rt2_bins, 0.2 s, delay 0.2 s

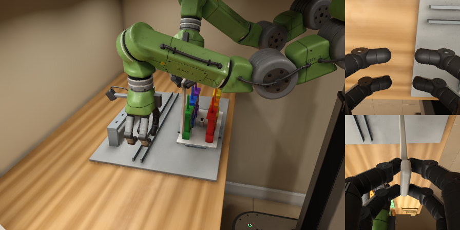R 442 140 239, 2 44 -90, -100 1 -1, 1, tips 19 -5 146, 18 12 146, -18 11 146, -18 -8 146. L 513 299 138, 0 0 -100, 0 -100 0, 24, tips 19 20 130, 18 -20 130, -18 -20 131, -18 20 131. Base. Camera 297 865 549, 21 -85 -49, -97 -24 0

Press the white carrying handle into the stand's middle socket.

0 125 91 128 128 128 128 255 128 128 128 128 128 128 128 128 128 128 128 128 128 128 128 128 128 128 207 128 128 128 128 128 128 128 128 128 128 128 128 128 128 128
